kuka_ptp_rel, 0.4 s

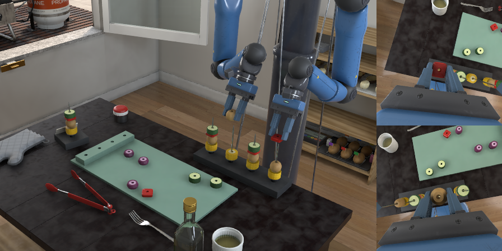R joints -47 -10 137 -26 -110 -134, 354 -57 214, 46 -11 -88, -21 -98 1, 38. L joints -20 -15 141 -7 -98 -169, 393 128 213, 47 -5 -88, -11 -99 0, 34. Torso joints 710. Base. Camera 1735 533 993, -77 -42 -48, -49 87 2

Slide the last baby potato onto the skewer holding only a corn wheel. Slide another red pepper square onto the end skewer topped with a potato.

R: PTP_REL {A1 -1.49, A2 -0.14, A3 -1.11, A4 0.23, A5 1.28, A6 0.29}
R: GRIP(33.8)
L: PTP_REL {A1 0.55, A2 -2.05, A3 0.42, A4 0.31, A5 1.70, A6 -0.23}
L: GRIP(30.6)
